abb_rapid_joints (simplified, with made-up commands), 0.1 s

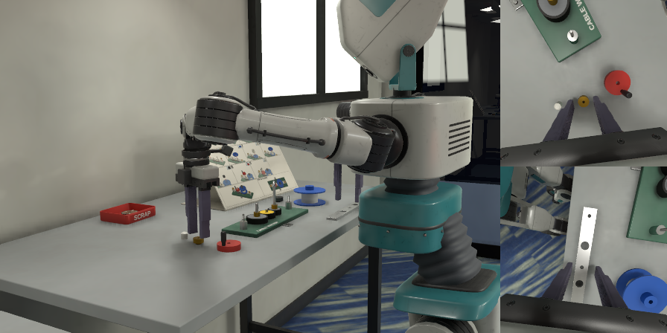R joints 103 64 -96 135 -82 90 -24, 318 -231 41, 1 1 -100, 100 9 1, 52. L joints 110 53 -111 99 -79 83 118, 472 284 33, 0 0 -100, -96 28 0, 45. Torso joints 289. Base. Camera -409 1271 394, 58 -80 -15, -81 -59 -2
T_ROB_R: MoveAbsJ [102.9,63.6,-95.7,135.2,-82.0,89.7,-23.6], v10, fine, tool0;
T_ROB_R: g_MoveTo 51.6;
T_ROB_L: MoveAbsJ [109.6,52.6,-111.1,99.3,-79.3,83.1,117.5], v10, fine, tool0;
T_ROB_L: g_MoveTo 44.5;
Set_torso [289.1];
Set_base [0.0,0.0,0.0];

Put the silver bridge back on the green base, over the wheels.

T_ROB_R: MoveAbsJ [101.9,65.6,-95.9,135.7,-83.0,89.9,-25.1], v150, fine, tool0;
T_ROB_L: MoveAbsJ [109.5,52.6,-111.1,99.4,-79.4,83.0,117.5], v10, fine, tool0;
Set_torso [290.1];
